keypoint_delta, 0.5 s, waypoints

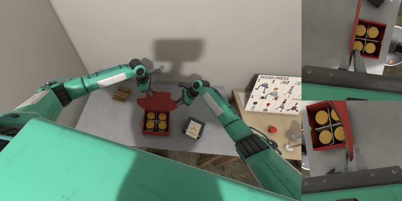R 181 732 476, -48 88 3, 10 3 99, 18. L 2 635 491, 33 94 -2, -9 1 -100, 11. Base. Camera 917, 0 83 56, 100 0 0

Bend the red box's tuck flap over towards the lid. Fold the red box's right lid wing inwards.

R500500500501500508499500492 L500500501501501508500501491 B500500500
